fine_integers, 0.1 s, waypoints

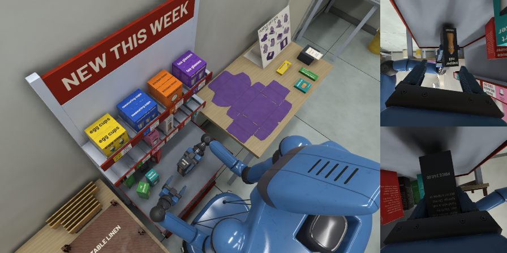R 469 -2 783, 3 90 -43, -100 3 -1, 60. L 416 104 857, 22 -86 -46, 96 13 23, 79. Base. Camera 191 387 2160, 28 -40 -87, -74 -67 7
46912,-206,78273,-15089,15435,9437,5972,41600,10426,85659,14995,14848,-6489,7861,0,0,0

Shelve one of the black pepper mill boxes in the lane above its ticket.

45932,926,78292,-15355,15358,9598,5670,41660,10375,85701,15004,14861,-6484,7861,14,-42,-5
